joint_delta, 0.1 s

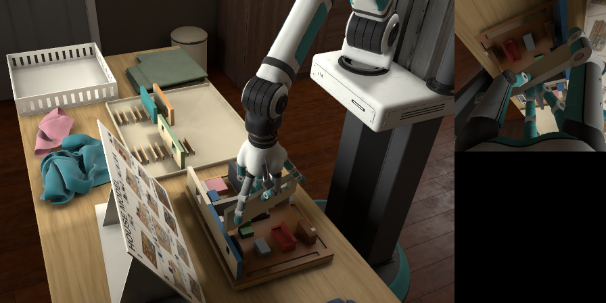R joints -31 33 99 1 53 105, 520 278 174, -7 -3 -100, 27 -96 1, 8, tips 0 -12 147, 89 -29 145, 6 10 147, -7 10 146, -98 -32 141. Torso joints 683. Base. Camera 920 954 867, -34 -73 -60, -92 40 3

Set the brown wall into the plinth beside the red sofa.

R451519468518505633492t500517490i501500500m493486491r508488492l499500499 B500500500
